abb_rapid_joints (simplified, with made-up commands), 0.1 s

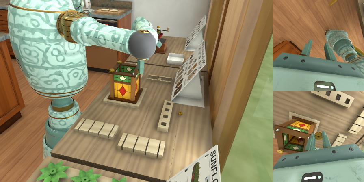R joints 96 75 -94 135 121 -106 -67, 331 -301 1031, 0 0 -100, -33 -94 0, 23. L joints 77 96 -74 133 122 -105 -119, 301 406 1042, 2 0 -100, -16 -99 -1, 42. Torso joints 375. Base. Camera -228 -1060 1468, 50 70 -51, 82 -57 3
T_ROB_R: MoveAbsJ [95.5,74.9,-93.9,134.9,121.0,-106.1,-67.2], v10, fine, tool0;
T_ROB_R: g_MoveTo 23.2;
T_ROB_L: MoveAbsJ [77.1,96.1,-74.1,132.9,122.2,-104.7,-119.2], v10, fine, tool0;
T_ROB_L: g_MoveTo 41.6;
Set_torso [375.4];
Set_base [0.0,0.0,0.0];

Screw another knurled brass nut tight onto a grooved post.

T_ROB_R: MoveAbsJ [94.6,66.1,-93.2,136.5,121.2,-106.0,-71.4], v400, fine, tool0;
T_ROB_R: g_MoveTo 0.1;
T_ROB_L: MoveAbsJ [77.2,96.1,-74.0,133.0,122.3,-104.8,-119.1], v10, fine, tool0;
